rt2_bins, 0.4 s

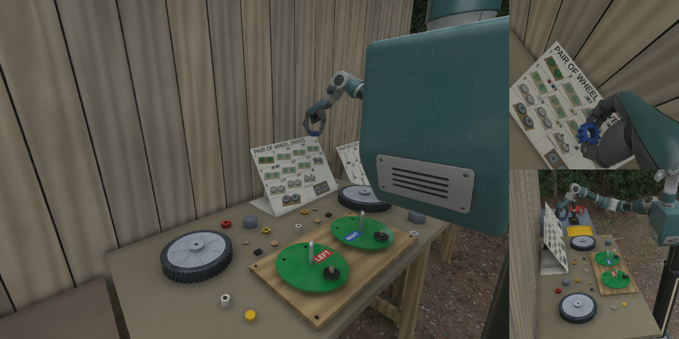R 625 -404 318, 1 0 -100, 93 36 1, 29, tips 16 24 125, 24 66 126, 7 68 125, -10 43 56, -22 41 51. Base. Camera -76 431 501, 77 -56 -31, -60 -80 -5

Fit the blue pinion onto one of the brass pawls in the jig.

0 59 152 120 127 127 171 218 128 128 128 128 128 128 128 128 128 128 128 128 128 128 128 128 128 128
